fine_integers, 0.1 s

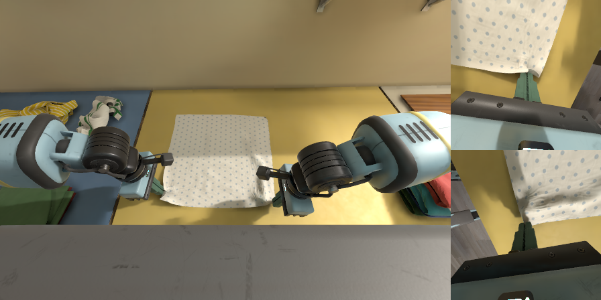R 318 -145 36, -3 14 -99, 100 -1 -3, 2. L 355 195 32, -4 -15 -99, -100 1 4, 1. Base. Head 0 58. Camera 190 0 516, 53 0 -85, 0 -100 0
31822,-14536,3649,-21514,-21194,-1096,165,35499,19531,3227,21218,-21334,1169,128,0,0,0,-2,10119

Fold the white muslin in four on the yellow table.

31817,-14546,3651,-21512,-21182,-1081,0,35499,19531,3127,21223,-21327,1170,1428,8,-22,-1,-3,10114
